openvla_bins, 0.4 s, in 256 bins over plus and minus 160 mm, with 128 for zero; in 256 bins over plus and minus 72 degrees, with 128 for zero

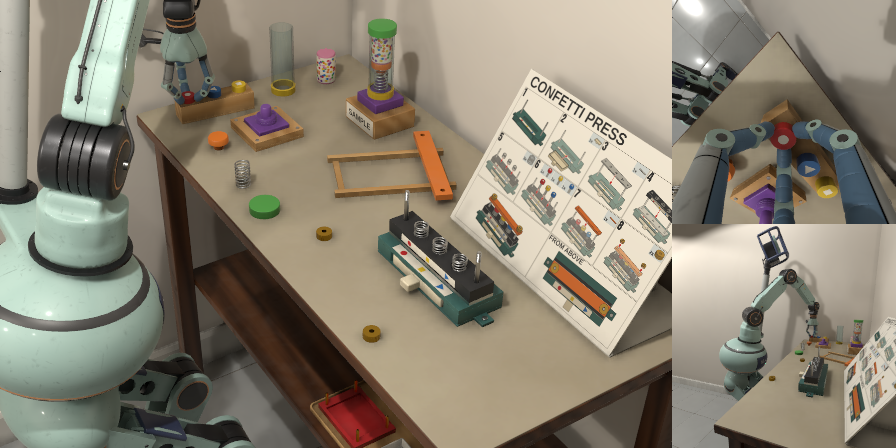R -305 -268 2154, 0 81 59, 64 -45 62, 24, tips 0 -21 146, 17 10 146, -17 10 146. Camera 1895, 0 -81 -59

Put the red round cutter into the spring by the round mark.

128 116 119 128 128 128 16 128 129 128 127 128 128 128 128 128
